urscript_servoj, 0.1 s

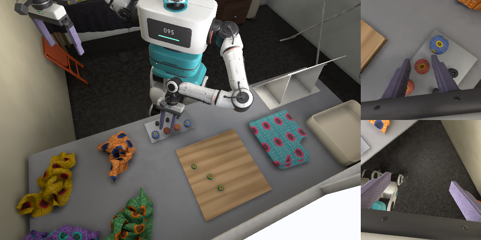R joints -12 131 32 96 -49 98 -155, 385 -356 424, 0 0 -100, 0 -100 0, 128. L joints 70 31 -98 124 -139 87 95, 406 85 57, 41 -1 -91, -3 -100 0, 45. Torso joints 383. Base. Camera 858 283 954, -50 -14 -85, -34 94 5
servoj([-0.2169, 2.2813, 0.5561, 1.6808, -0.8471, 1.7082, -2.6970]) # right
rq_move(0) # right
servoj([1.2183, 0.5474, -1.7084, 2.1584, -2.4213, 1.5112, 1.6588]) # left
rq_move(165) # left
set_torso([0.383])
set_base([0.000, 0.000, 0.0000])

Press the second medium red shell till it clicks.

rq_move(244) # left
set_base([0.000, 0.000, 0.0002])
